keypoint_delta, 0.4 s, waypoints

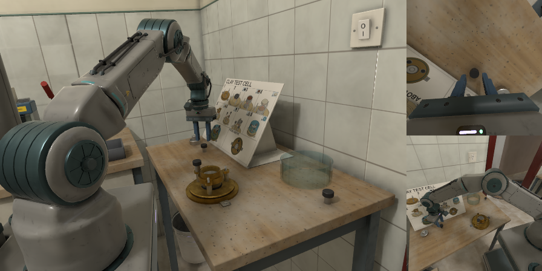R -28 310 976, 0 100 -1, -92 0 39, 37. Base. Camera 372, -3 30 96, 100 9 0

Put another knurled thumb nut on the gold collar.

R499531501502500501501500499 B500500500
